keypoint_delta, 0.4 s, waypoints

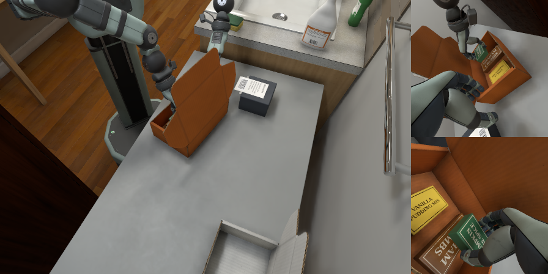R -81 683 522, -9 99 -14, 81 -1 -58, 46, tips 13 10 104, 18 69 105, 3 69 105, -10 69 102. L 40 628 712, 14 99 -10, 35 5 94, 42, tips 13 -12 104, 18 -66 105, 3 -66 105, -10 -67 102. Base. Camera 773, 0 84 54, 100 0 0

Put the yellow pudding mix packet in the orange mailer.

R503535496513499491490499508t500512499i500493499m500497499r500498500 L500500500501500504498500495t500501500i500499500m500501500r500500500 B500500500
